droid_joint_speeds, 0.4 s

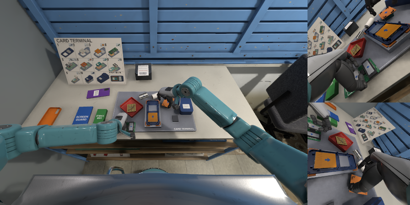R joints 38 21 -45 95 39 -66 0, 496 -60 75, 1 1 -100, 70 71 2, 37, tips 15 11 124, 15 82 125, 7 43 74. L joints 47 45 -90 123 5 -79 90, 373 154 24, 1 0 -100, -100 -3 -1, 15, tips 17 -26 106, 17 -69 107, 6 -43 74. Torso joints 373. Base. Head 0 54. Camera 119 0 600, 58 0 -81, 0 -100 0

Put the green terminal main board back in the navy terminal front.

[0.28, 0.03, -0.02, -0.58, 0.81, 0.10, -1.12, 0.62, 0.000, 0.000, 0.000, 0.000, 0.000, 0.000, 0.000, 0.000, 0.000, 0.00, 0.00, 0.00, 0.00, 0.00, 0.00, 0.00, 0.84, 0.000, 0.000, 0.000, 0.000, 0.000, 0.000, 0.000, 0.000, 0.000, 0.000, 0.000, 0.000, 0.000, 0.00, 0.00]
